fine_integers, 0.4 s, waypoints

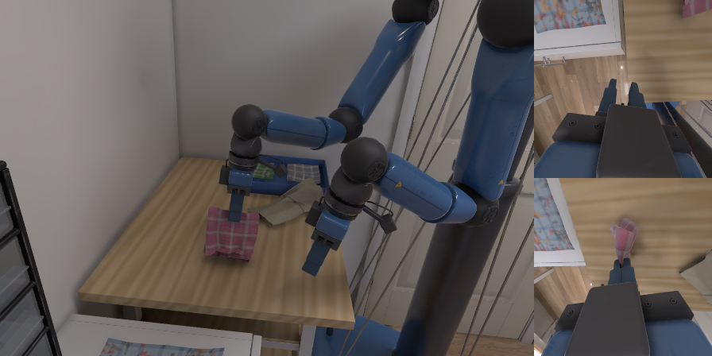R 524 125 136, 11 10 -99, 3 -99 -10, 4. L 362 300 151, 26 0 -97, -33 -94 -8, 24. Base. Camera 480 828 583, -3 -90 -44, -100 0 6
52435,12507,13613,-30387,-349,-1675,395,36220,30009,15087,-30286,5386,-3946,2440,0,0,0

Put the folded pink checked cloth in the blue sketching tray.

51662,10523,16727,-30097,-130,-2672,423,36196,29983,15100,-30280,5384,-3950,2440,-16,-2,0
